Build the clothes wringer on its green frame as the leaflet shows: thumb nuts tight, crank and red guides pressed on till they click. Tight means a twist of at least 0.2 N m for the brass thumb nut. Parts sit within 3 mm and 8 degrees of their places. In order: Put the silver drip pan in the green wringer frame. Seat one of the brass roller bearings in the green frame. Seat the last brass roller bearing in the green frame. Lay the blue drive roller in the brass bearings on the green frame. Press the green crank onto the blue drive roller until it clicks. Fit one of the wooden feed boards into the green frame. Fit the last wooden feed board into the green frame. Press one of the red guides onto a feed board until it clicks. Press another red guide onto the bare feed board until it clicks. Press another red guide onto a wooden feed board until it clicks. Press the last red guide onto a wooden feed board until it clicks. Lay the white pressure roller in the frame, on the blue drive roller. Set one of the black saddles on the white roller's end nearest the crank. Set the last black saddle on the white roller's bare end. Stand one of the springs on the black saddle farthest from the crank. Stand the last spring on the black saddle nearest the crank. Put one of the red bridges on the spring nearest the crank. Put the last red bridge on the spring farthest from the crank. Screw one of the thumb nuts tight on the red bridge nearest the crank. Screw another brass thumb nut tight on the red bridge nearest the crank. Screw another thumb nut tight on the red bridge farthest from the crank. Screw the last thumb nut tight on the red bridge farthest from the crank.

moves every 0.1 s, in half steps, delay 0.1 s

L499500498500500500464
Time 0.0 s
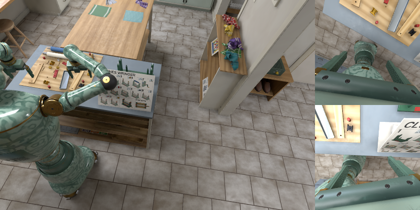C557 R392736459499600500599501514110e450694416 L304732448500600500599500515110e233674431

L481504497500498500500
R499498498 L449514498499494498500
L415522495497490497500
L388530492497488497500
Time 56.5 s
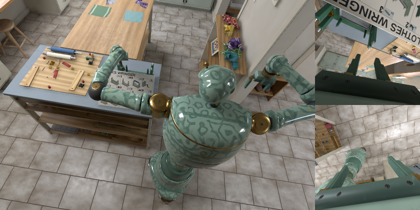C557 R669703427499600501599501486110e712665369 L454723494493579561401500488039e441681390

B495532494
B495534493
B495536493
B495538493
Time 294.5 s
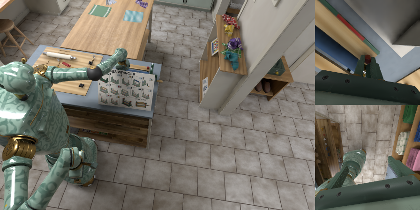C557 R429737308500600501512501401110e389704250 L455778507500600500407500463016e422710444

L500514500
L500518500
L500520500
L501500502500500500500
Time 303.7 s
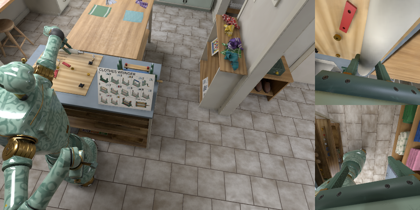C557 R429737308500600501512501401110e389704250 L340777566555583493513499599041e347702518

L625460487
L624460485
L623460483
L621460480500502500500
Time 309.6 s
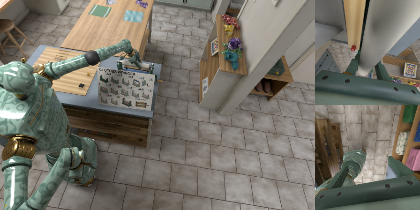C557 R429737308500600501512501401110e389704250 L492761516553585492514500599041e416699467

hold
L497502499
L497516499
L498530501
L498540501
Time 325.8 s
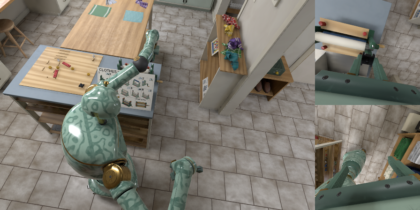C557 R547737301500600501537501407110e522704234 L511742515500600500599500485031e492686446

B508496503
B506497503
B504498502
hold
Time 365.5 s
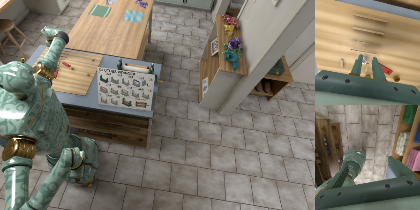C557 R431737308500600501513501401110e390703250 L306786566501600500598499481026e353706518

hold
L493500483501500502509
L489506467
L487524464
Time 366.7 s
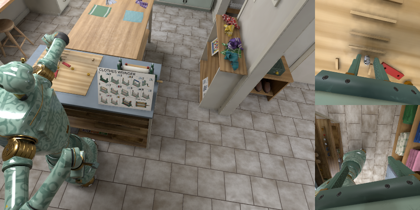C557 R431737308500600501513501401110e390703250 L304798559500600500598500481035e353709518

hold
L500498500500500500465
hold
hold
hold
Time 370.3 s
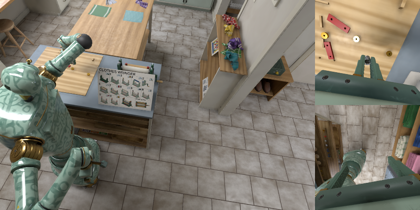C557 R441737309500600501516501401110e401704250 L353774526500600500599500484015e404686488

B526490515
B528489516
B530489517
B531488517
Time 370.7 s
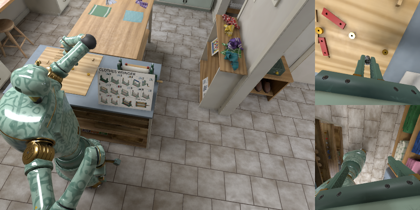C557 R456737311500600501520501402110e418704250 L358774524500600500599500489015e410686488

B532488518
B533487519
B533487519
B533487518
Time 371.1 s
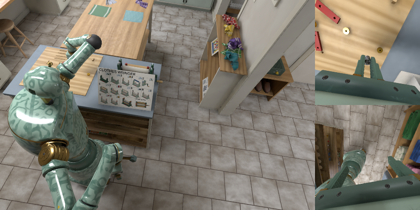C557 R474737314500600501526501403110e439704251 L364774522500600500600500494015e418686488

B533488518
B532488518
B530488518
B529489517
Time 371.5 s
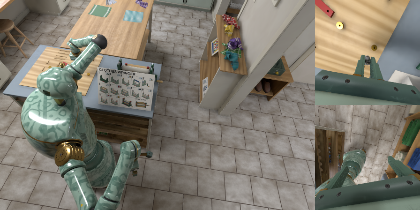C557 R491737318500600501531501405110e460704253 L371774520500600500600500500015e427686489

B527490515
B525491514
B522491513
B520492511
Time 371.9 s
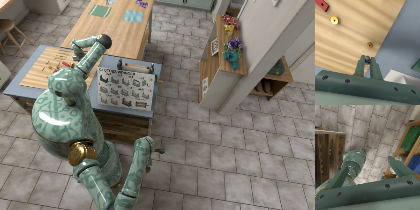C557 R507738323500600501535501407110e481704257 L377774518500600500600500504015e435686491

B517493509
B514495507
B510496506
B507497504
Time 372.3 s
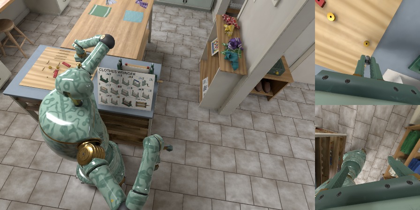C557 R514738325500600501537501407110e489704259 L380774518500600500600500507015e438686491

hold
hold
hold
hold
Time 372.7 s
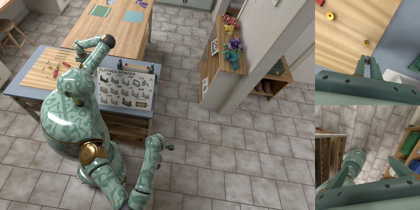C557 R515737326500600501538501407110e492704259 L380774517500600500600500507015e439686491

hold
L502468500
L507432503500502500500
L524404507500504500500
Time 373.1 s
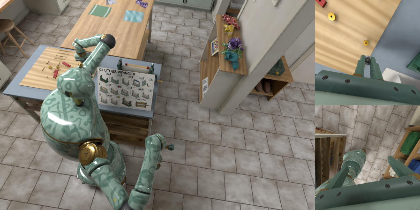C557 R515737326500600501538501407110e492704259 L381769518500600501600500507015e439685491

L546396512500506500500
L572406518500506500500
L596428525498506499500
L612456529498506499500
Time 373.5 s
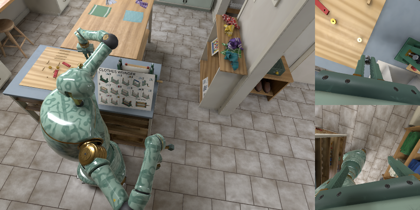C557 R515737326500600501538501407110e492704259 L392749520499600501600501503015e446675479

L622478531
L628492527500504498500
L629496523501506498500e530502454
L629496517501506498500
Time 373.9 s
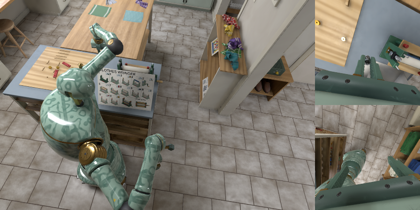C557 R515737326500600501538501407110e492704259 L418745526499600500600501500015e455675467

L630494512500506500500
L633496508500506500500
L634496501500506498500
L632496496500506498500
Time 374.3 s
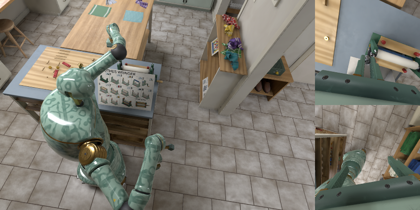C557 R515737326500600501538501407110e491704259 L446744528499600500600501496015e461677459

L631496490500506498500e512508481
L632496483e510508483
L633494479501504498500e511512487
L631496473500506498500
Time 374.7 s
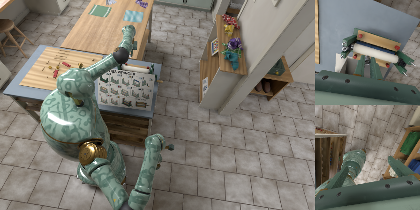C557 R515737326500600501538501407110e492704259 L477743524499600500600501492015e464680454

L628498468500506498500
L628500466500506498500
L623506465499506496500
L604518469
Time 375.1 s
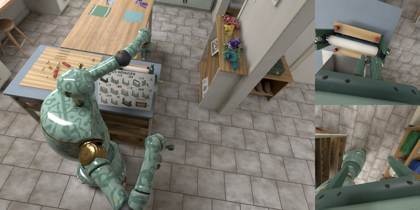C557 R515737326500600501538501407110e492704259 L503743517499600500599501488015e467686455

L578528475500504498500
L548530485
L525528492
L510516498
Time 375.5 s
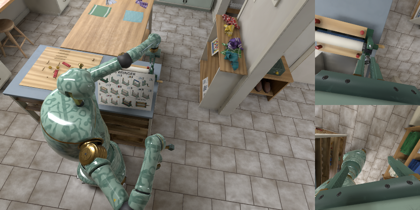C557 R515737326500600501538501407110e492704259 L514748513499600500599501486015e468692458

hold
hold
hold
L498510500
L496522501
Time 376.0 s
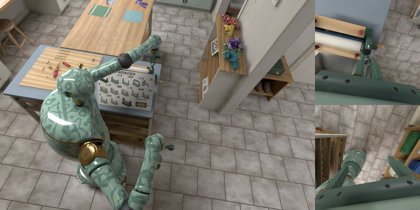C557 R515737326500600501538501407110e492704259 L515750513500600500599500486015e468693459

L496532501
L496534501501500498500
L496530501
L498522500e502504500
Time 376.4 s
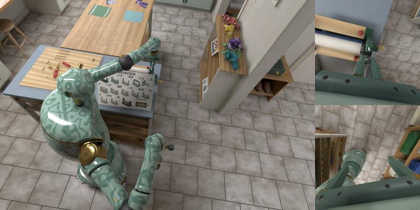C557 R515737326500600501538501407110e492704259 L514756513500600500599500486015e469696457

L500514500
L500508500
hold
hold
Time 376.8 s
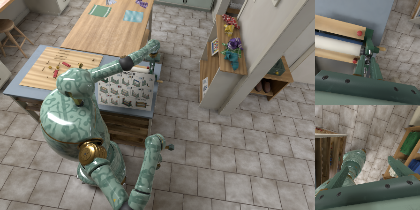C557 R515737326500600501538501407110e491704259 L514760514501600500599499486015e470697457

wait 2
L498500499
L498504499499500502500
L500506498
L500508500
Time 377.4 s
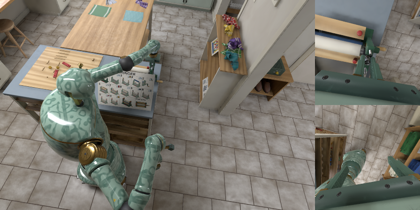C557 R515737326500600501538501407110e491704259 L514760513500600500599500486015e470697457

L498508500
L498508499
L500510498
L500510498
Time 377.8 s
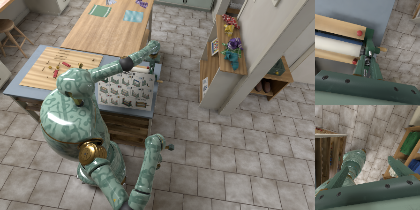C557 R515737326500600501538501407110e491704259 L514762513500600499599500486015e470699457

L498508500
L498508500
L498510499500500500500
L498514499
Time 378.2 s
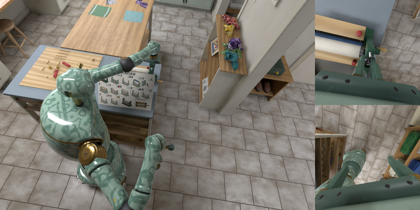C557 R515737326500600501538501407110e491704259 L514763513500600500599500486015e470699457

L500500500
hold
hold
hold
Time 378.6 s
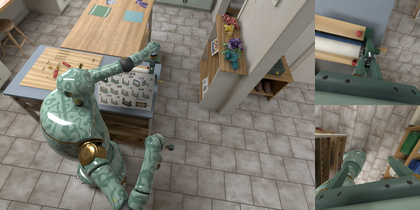C557 R515738326500600501538501407110e491704259 L515763513500600500599500486015e470699457

hold
L498500500500500500511
hold
hold
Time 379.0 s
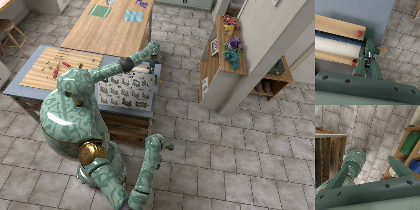C557 R515737326500600501538501407110e491704259 L514763513500600500599500486026e470699457

hold
L500484500
L500452500
L481432508500496500500
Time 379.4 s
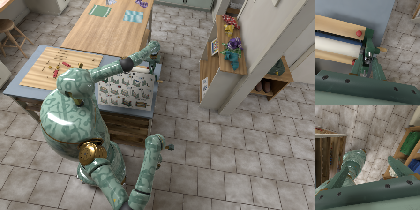C557 R515737326500600501538501407110e491704259 L515761514500600500599500486026e470699457

L445436529500490500500
L413458549500482500500
L395486562500480500500e484468518
L388508565500478500500
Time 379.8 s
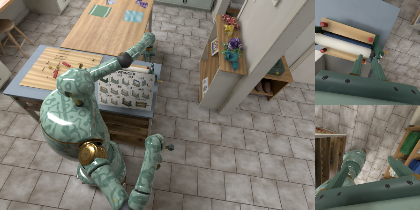C557 R515737326500600501538501407110e491704259 L502750521500600500600500495026e468691458

L386518566500478500500
L384520566500478502500
L383520562500478502500
L382522559500478500500
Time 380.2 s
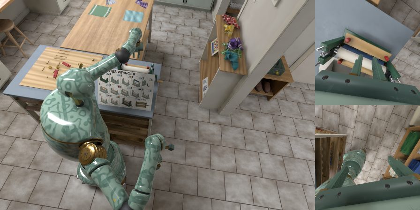C557 R515737326500600501538501407110e491704259 L475754537500600500599500513026e463689467

L381522555500480500500
L379522551500480502500e465504553
L377522545500478502500
L376520540502478501500
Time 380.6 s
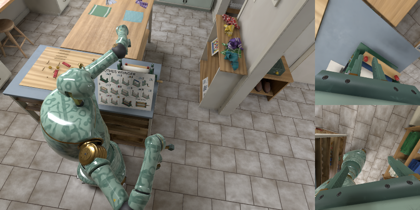C557 R515738326500600501538501407110e491704259 L453759547500600499597500526026e458690475

L375520536502478500500
L373522530500478500500
L373524526500478502500
L371524520500478502500
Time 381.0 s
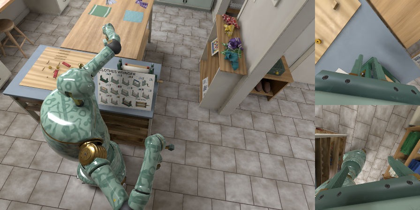C557 R515737326500600501538501407110e491704259 L426763555501600500591500542026e448692487

L370522514500480500500e439510547
L368522508500480500500e432506545
L369522504500478502500
L370522498500478502500
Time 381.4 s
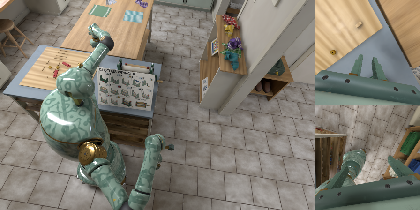C557 R515737326500600501538501407110e491704259 L395769558501600499582500557026e432695499

L372520495502478501500
L370522489502478500500
L369522484500478500500
L370522479500478502500
